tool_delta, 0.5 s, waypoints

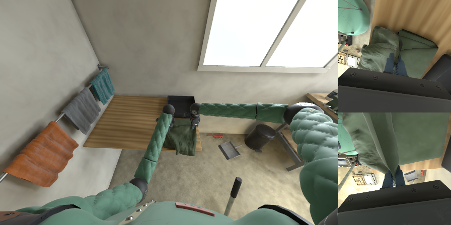R 193 773 568, 0 100 -4, -7 4 100, 8. L -5 773 554, 0 100 -3, -7 3 100, 8. Base. Head 0 46. Camera 1693, 0 72 69, 100 0 0

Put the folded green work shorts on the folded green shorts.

R494612558521500500497 L494612558522500500498 B500500500 E501500
